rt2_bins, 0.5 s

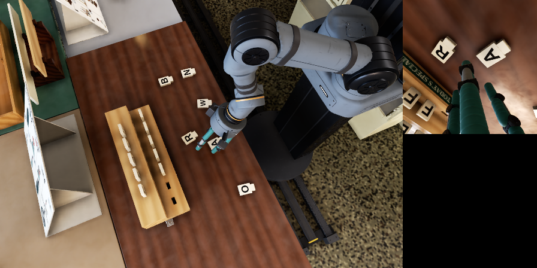R 477 39 63, 40 -1 -92, -91 -9 -40, 54. Base. Camera 634 344 1013, -15 -34 -93, -92 39 1

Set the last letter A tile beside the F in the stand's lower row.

0 108 123 112 128 194 133 146 128 128 128
